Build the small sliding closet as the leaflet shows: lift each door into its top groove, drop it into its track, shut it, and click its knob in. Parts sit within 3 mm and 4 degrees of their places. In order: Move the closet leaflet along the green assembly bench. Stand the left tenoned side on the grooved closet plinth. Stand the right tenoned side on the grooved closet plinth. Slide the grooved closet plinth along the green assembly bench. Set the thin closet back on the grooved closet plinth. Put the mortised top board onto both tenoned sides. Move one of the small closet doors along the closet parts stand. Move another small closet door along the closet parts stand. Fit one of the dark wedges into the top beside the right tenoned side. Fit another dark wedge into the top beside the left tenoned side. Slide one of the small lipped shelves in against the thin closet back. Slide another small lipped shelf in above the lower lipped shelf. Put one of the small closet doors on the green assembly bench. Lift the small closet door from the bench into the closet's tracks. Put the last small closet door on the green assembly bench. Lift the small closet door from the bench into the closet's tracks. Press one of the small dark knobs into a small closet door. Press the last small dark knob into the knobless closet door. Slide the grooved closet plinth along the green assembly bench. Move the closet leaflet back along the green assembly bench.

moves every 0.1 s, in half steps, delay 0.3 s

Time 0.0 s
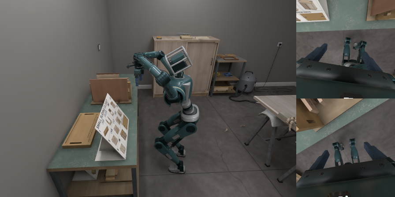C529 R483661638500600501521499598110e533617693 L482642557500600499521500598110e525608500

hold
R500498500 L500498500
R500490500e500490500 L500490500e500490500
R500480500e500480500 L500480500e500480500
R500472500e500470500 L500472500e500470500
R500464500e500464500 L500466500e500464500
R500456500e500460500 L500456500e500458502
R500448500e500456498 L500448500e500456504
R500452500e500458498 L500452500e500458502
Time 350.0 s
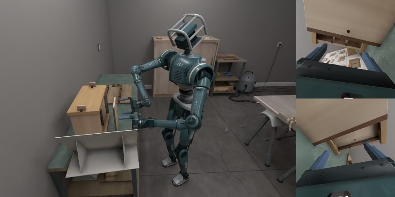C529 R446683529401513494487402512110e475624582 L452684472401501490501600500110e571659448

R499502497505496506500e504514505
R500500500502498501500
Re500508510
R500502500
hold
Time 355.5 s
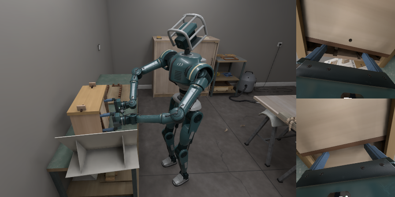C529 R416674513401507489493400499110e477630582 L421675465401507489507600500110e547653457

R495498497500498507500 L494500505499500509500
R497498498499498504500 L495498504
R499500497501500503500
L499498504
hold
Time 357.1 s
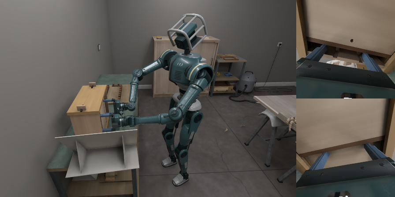C529 R414674512401498490502400499110e478632579 L419674465401499489499600500110e545654461

R499498497499498502500 L499496504499502502500
R498498496498498503500 L499496504498500503500
hold
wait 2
L499498504
R502496497
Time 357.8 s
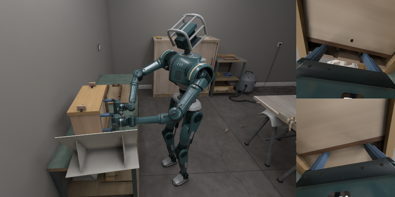C529 R413674512401497489503400500110e479632579 L419674465401497489497600499110e545654461

L501498506500502500500
R504496498501500498500
hold
L501498506500502500500
hold
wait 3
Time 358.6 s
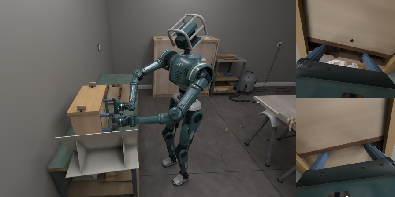C529 R414673512401498490502400500110e478632579 L419674465401498489498600499110e545654461

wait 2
R501502498 L501502506
R501506498 L501506506
R502506497 L499508504
R502506497 L499506504
Re502496494 L501504506
hold
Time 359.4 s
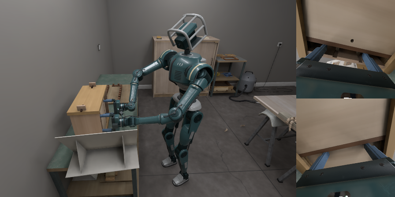C529 R414674512401498489502400499110e479632579 L419675465401498489498600499110e545654461

hold
hold
R502500501 L501500503
L504500501
R501500503 L528500502498502499500
R500500500 L553500505
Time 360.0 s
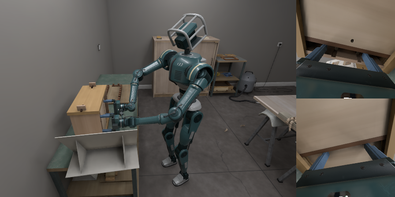C529 R414675512401498489502400499110e479632578 L419676465401497489497600499110e545654461

R501500488 L566500506
R503500478 L563498507e557510464
R504500473 L559500506
R504500476 L553500505
R504500481 L534500504
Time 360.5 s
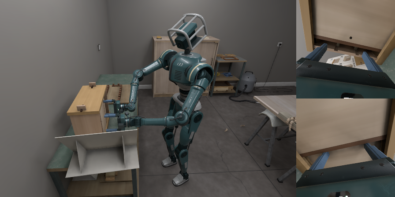C529 R414675511401497489503400499110e479632578 L431676466401498490498600499110e554658456

R501502488 L513500502
L504500501
hold
R501500498
hold
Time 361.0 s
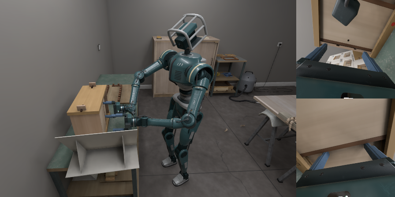C529 R415675506401497489503400499110e482634573 L440676467401498490498600499110e564659451

hold
R507500507 L544500503
R521500515 L589500505
R546496517 L607500503
R572498515e489492516 L607500503e584484466
R582500515 L601502504e579478469
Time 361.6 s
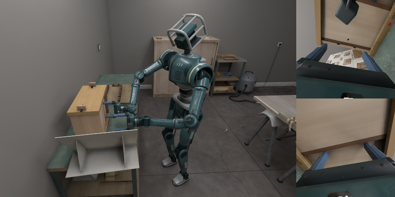C529 R416675507401498489502400499110e482634573 L447676468401498490498600499110e568659449

R585500514503498499500 L589500505
R590496513509496497500 L557498505
R594492511513496495500 L527498504
R596488508508502496500e504500491
R596486505501508498500e515512474 L503500499
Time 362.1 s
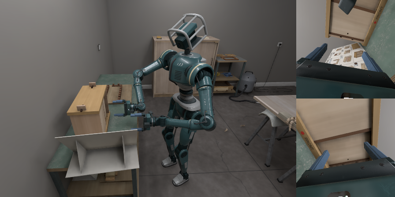C529 R437675511401499487501400498110e479632578 L473676469401498490498600499110e590655441

R583490499499510502500e529556493
R564492498496510502500e550612530
R553494505496512502500e564622537
R543500508498508503500e564594527
R532516503495496507500e548564526
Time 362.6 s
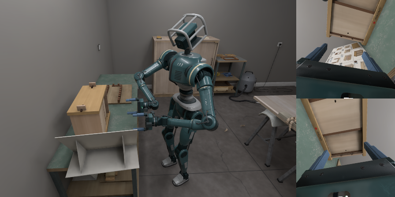C529 R462671512400502490499400494110e482637577 L475676469401498490498600499110e593654440

R517528500494488508500e528540526
R507522500e518524520
R503510499499496502500e512514511
Re509510508
R500502500
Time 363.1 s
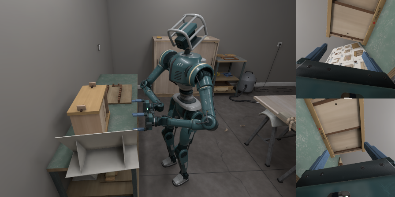C529 R470674513401498490502400499110e495660586 L475676469401498490498600499110e593654440

hold
hold
B501499499
B504494494
B508487487
B513479480
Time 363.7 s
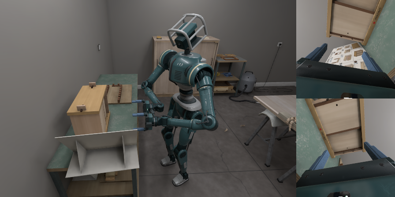C529 R471675513401498489502400499110e497662588 L475676469401498490498600499110e592654440

B517473474
B520470471
B520469470
B519471471
B517475475
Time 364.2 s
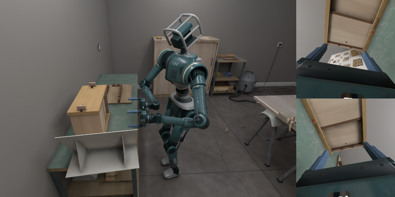C529 R460675525400498495502400499110e491662598 L462676481400498496498600499110e578654445

L501500498 B513480480
B508487488
hold
hold
hold
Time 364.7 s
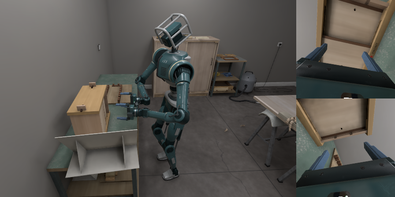C529 R442675548400498505502400499110e481662617 L440676504400498506498600499110e552654457

hold
hold
R490508541500500487497e510514553
R478514585500498471500e522524605
R474514603501498470497e514508617
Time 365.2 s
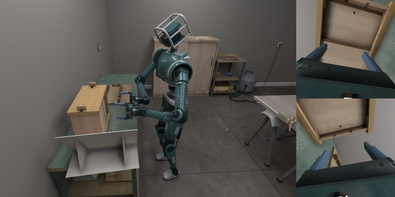C529 R442675550400498505502400499110e480662619 L439676505400498507498600499110e550654457

R475514601501498470500
R474514598499498469497
R476514599499498469500
R478514600499500469497e504456601
R475514601501500470500
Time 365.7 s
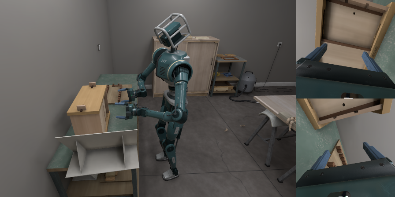C529 R436678570402520504480402498104e483664642 L439676506400498507498600499110e550654458

R475514596501498470497
R479514598499498469500
R479512598499498469497
R479512598500498467500
R479512598500500467497
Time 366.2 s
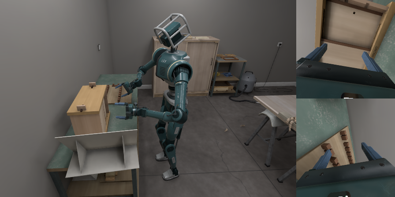C529 R429682597413549503451413497095e485651671 L439676506400498507498600499110e550654458

R480512601501500470500
R480512601499498469497
R480510599500498467500
R481508597499498469497
R481510597499498469500
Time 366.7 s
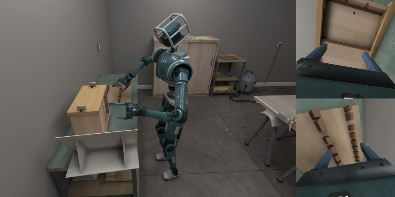C529 R424686625431573502427432496089e493631690 L439676506400498507498600499110e550654458

R481510597499498469497
R481510597499498469500
R483510598502498468497
R483510598502498468500
R483510598501498470497e472506485
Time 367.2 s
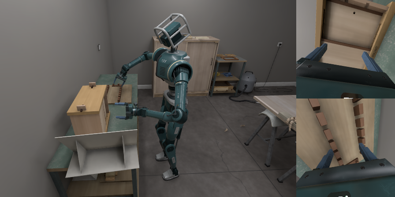C529 R418689652457590501410457494080e498619697 L439676506400498507498600499110e550654458

R482508595501498470500
R483508594501498470497
R487508584499498473500
R493506554501498483497
R498502523502500492500
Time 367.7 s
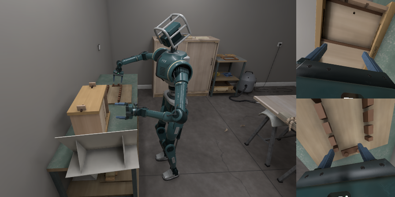C529 R413691680486599501401486493074e492620694 L439676506400498507498600499110e550654457

R500500509503500497497
hold
R499502502502500501497
hold
R500500500500500500497
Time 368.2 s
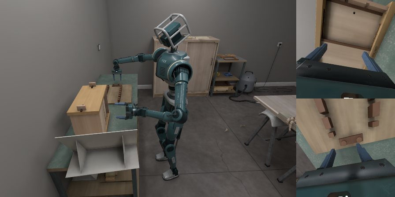C529 R411692692501600501400501492065e484623687 L439676506400498507498600499110e550654457

hold
R500500500500500500497
hold
R500500500500500500497
hold
